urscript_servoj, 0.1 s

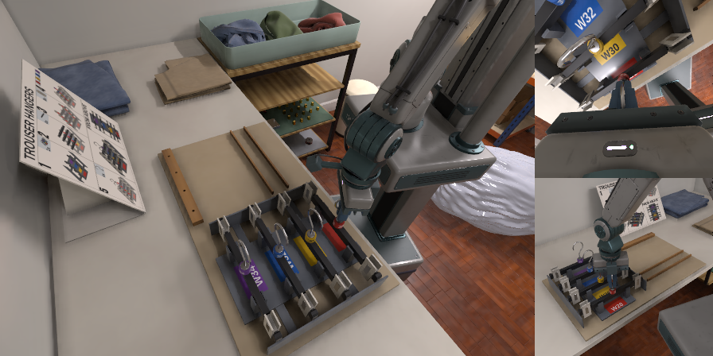R joints -67 27 -23 122 19 34 44, 347 307 121, 0 0 -100, -25 -97 0, 4. Torso joints 522. Base. Camera 602 630 647, -16 -64 -75, -98 20 4
servoj([-1.1607, 0.4798, -0.4064, 2.1208, 0.3304, 0.5994, 0.7736])
rq_move(247)
set_torso([0.522])
set_base([0.000, 0.000, 0.0000])

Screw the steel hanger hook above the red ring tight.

servoj([-1.2705, 0.5119, -0.5429, 2.1172, 0.4503, 0.6284, 1.2270])
rq_move(255)
set_base([0.000, 0.000, -0.0001])
